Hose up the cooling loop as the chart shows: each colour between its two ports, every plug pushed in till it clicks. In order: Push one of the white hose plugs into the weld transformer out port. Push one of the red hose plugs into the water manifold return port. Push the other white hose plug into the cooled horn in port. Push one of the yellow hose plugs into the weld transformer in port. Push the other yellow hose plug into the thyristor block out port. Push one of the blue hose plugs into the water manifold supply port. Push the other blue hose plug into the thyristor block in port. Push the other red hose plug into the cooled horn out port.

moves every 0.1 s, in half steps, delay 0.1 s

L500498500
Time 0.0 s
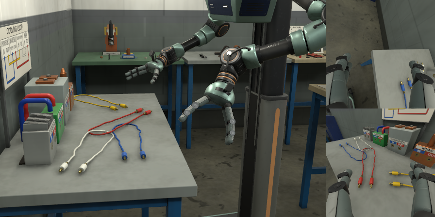C516 R478592677443536426419494559126t500425646i512574647m488574647e575535750 L536593503461573444409458508126t500575645i512426647m488426647e630518519

R500504500 L502504501e500506500
R502516501e500518500 L502518501e500518500
R502534501e500534500 L502534501e501538503
R502548501e502548494 L500546500e504554510
R500552500e502552490 L500552500e506562517
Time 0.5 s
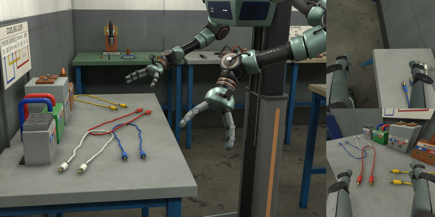C516 R478598677443536426419494559126t500425646i512574647m488574647e575539750 L537599503462573444409458508126t500575645i512426647m488426647e630522520

R500546500e501546496 L500548500e504552510
R499540502e500542500 L499542502e500544500
R501540503e499542504 L499540502e500540496
R502532501e496536509 L500530500e494526483
R500516500e496520509 L502516501e491508479
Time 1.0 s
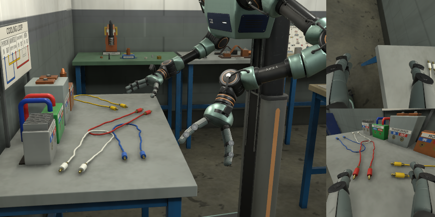C516 R478610677443536426419494559126t500425646i512574647m488574647e575551749 L536611503461573444409458508126t500575645i512426647m488426647e631536522

R500504500
hold
L500498500
hold
Rt500502500i500498500m500498500 Lt500497500i500503500m500503500
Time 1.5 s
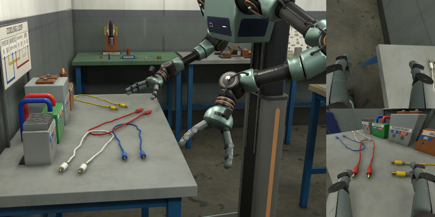C516 R478611677443536426419494559126t500425646i512574647m488574647e575553750 L536612503461573444409458508126t500575645i512426647m488426647e630537519

Rt500511500i500489500m500489500 L502490501t500489500i500511500m500511500
Rt500512500i500488500m500488500 L502478501t500488500i500512500m500512500
Rt500510499i500489499m500489499 L500470500t500489500i500511500m500511500
Rt500507499i500490499m500490499 L500470500t500492500i500511500m500511500
Rt500506500i500489500m500489500 L500480500t500494500i500511500m500511500
Rt500506500i500488500m500488500 Lt500495500i500511500m500511500
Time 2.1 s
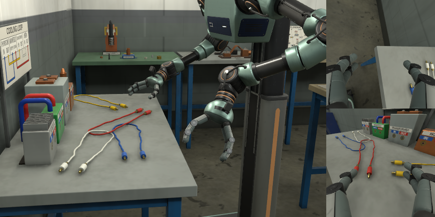C516 R478611677443536426419494559103t500439645i512558647m488558647e575554750 L536607503461573444410458508103t500561646i512441647m488441647e623525510

Rt500506500i500487500m500487500 Lt500495500i500511500m500511500
Rt500507500i500488500m500488500 Lt500493500i500511500m500511500
Rt500508500i500488500m500488500 L502498501t500492500i500511500m500511500
Rt500509500i500488500m500488500 Lt500491500i500512500m500512500
Rt500509500i500495500m500495500 Lt500491500i500505500m500505500
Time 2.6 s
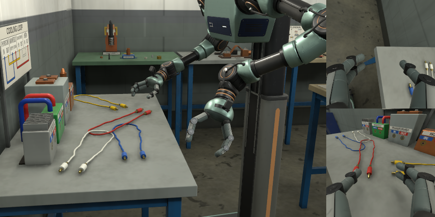C516 R478611677443536426419494559075t500448646i512541647m488541647e575554750 L536606503461573444409458508077t500551646i512458647m488458647e621523508

Rt500509500i500495500m500495500 Lt500491500i500505500m500505500 B500499498
Rt500509500 Lt500492500i500504500m500504500 B500497491
Rt500501500i500499500m500499500 Lt500490500 B500492478
Rt500510499i500491499m500491499 Lt500495499i500506499m500506499 B500487463
Rt500505500i500499500m500499500 Lt500499500i500501500m500501500 B500481450
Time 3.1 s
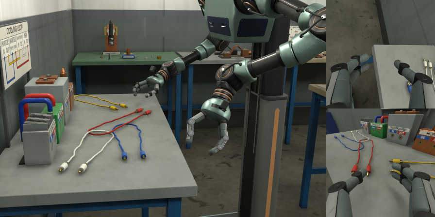C516 R479611681441536428421494561056t500461646i512533647m488533647e578554752 L532606505460573445410458510055t500538646i512466647m488466647e617522508

Rt500505500 Lt500498500 B500477439
Rt500501500 Lt500498500 B499474432
B499473425
B499472423
B499473424
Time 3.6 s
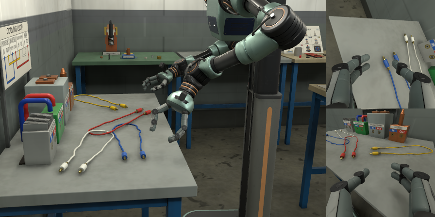C516 R488611717427536442436494577049t500466645i512532647m488532647e601554763 L502606533449573455414458530050t500534646i512468647m488468647e585523517

B499474428
B499476433
B499479442
B500483454
B500488465
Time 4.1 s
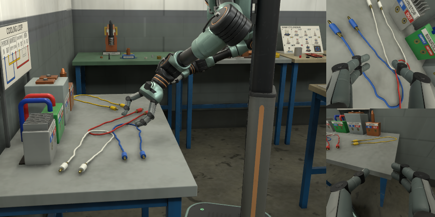C516 R509611752415536462458495590049t500466645i512532647m488532647e629554769 L476606571439573469424459550049t500534646i512468647m488468647e553523535

B500493481
hold
hold
hold
hold
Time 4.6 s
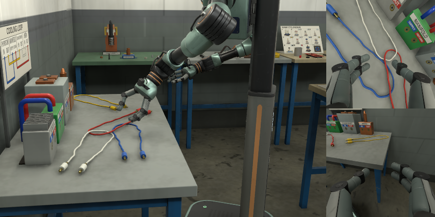C516 R516611761412536468464494593049t500466645i512532647m488532647e637554770 L471606582437573473428458555049t500534646i512468647m488468647e545523541

hold
hold
L497498497503494503500
L488498487510484508500
L474496473521464517500
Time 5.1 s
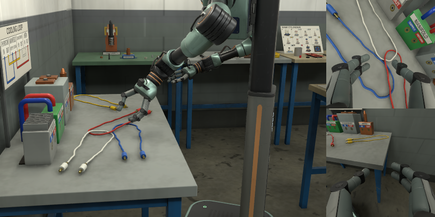C516 R515611761412536468464494593049t500466645i512532647m488532647e637554770 L471606582437573473427457554049t500534646i512468647m488468647e545523541

L460492460532446528500
L454492454541438533500
L453490449543434539500
L456488448543434539500
L459490447546434542500
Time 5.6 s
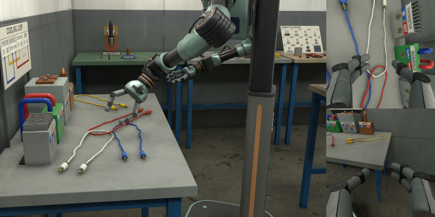C516 R515611760412536468464494593049t500466645i512532647m488532647e637554770 L461604572435567464428431504049t500534646i512468647m488468647e545526542

L462488448545436544500
L464490449545436544500
L463488451544438546500
L466488450545438548500
L470488451545440548500
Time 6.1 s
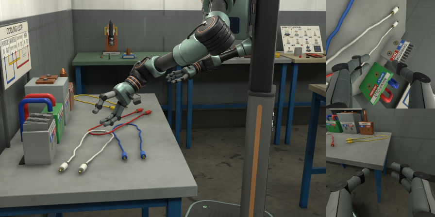C516 R515611760412536468464494593049t500466645i512532647m488532647e637554770 L450602558436559451474423441049t500534646i512468647m488468647e545532544

L472490452545440548500
L474490453547442551500
L478492453546442553500
L479492455543444554500
L481492456543444554500
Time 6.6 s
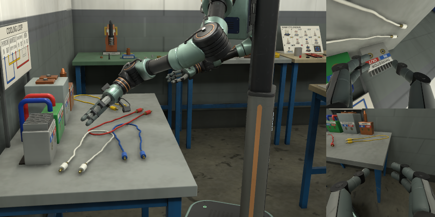C516 R515611760412536468464494593049t500466645i512532647m488532647e637554770 L443600545440553441542458419049t500534646i512468647m488468647e543537546

L483492457542444556500
L485494457542444556500
L486496460544444558500
L487496463542446557500
L489498463541446559500
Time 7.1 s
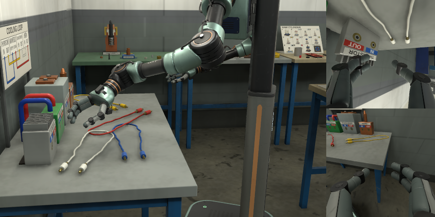C516 R515611760412536468464494593049t500466645i512532647m488532647e637554770 L438599533447550432583517447049t500534646i512468647m488468647e540542550

L491498464540446561500
L492500467538446560500
L493500469537448560500
L495504470537448560500
L494504472536448562500
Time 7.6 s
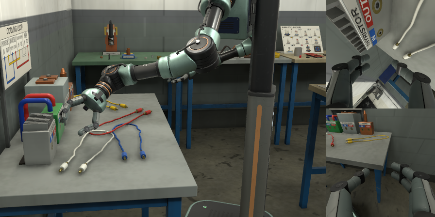C516 R515611760412536468464494593049t500466645i512532647m488532647e637554770 L435599524455549425570571504049t500534646i512468647m488468647e536547554

L495506474535446563500
L496506477534446561500
L497506480533446563500
L498508482532446565500
L498510484531446564500
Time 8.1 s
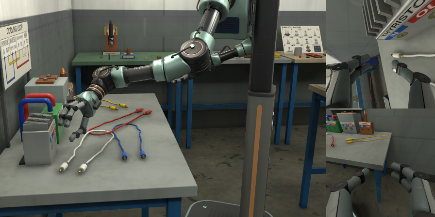C516 R515611760412536468464494593049t500466645i512532647m488532647e637554770 L434601517465551422511585551050t500534646i512468647m488468647e531551559

L497512486531446564500
L498516488531444564500
L499520491527444562500
L500534496522452554500
L501546498518462542500
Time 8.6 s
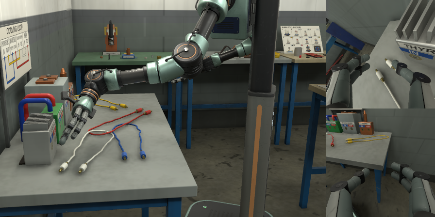C516 R515611760412536468464494593049t500466645i512532647m488532647e637554770 L433605513474555421440555558049t500534646i512468647m488468647e525554564

L502538501510478523500
L502522501504490510500
L503508499
L503502499
hold
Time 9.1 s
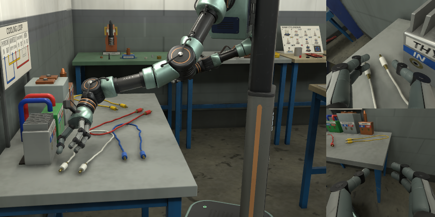C516 R515611760412536468464494593049t500466645i512532647m488532647e637554770 L433614513478557421420536548049t500534646i512468647m488468647e521557570

hold
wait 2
L504494501
hold
hold
L503498499
